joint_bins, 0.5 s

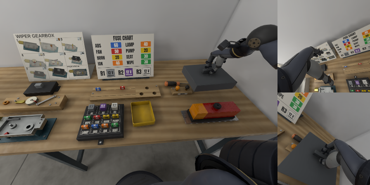R joints 112 100 -94 111 76 -74 26, 431 -529 180, 0 -1 -100, 97 -26 0, 9, tips 15 34 124, 24 58 125, 6 58 125, -10 43 56, -22 42 50. L joints 135 7 -87 44 93 -98 37, 587 59 523, 0 0 -100, -100 0 0, 96, tips 15 12 123, 21 -106 124, 4 -106 125, -13 -107 122, -28 -104 102. Torso joints 656. Base. Head -20 47. Camera 125 -28 507, 64 -23 -73, -34 -94 0

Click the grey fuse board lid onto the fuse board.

118 99 135 186 109 108 215 0 128 128 128 128 128 128 128 128 128 128 128 128 128 128 128 128 128 128 128 128 128 128 255 128 128 128 128 128 128 128 128 128 128 128 128 128 128 128 128 128 128 128 128 128
